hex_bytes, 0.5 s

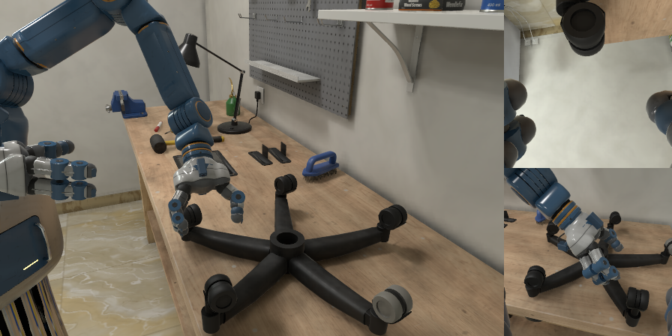R -278 222 535, 81 17 56, 56 5 -83, 115, tips 0 -72 116, 15 70 117, -15 70 117. L -81 364 609, 22 66 -72, 96 -3 26, 79, tips 0 52 116, 15 -50 118, -16 -50 117. Camera 1447, 0 40 92, 100 1 0

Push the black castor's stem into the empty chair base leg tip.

8008008008008008000008008008008008008008008008007AB8036E380080080040680081A8008007EE8008007E2801
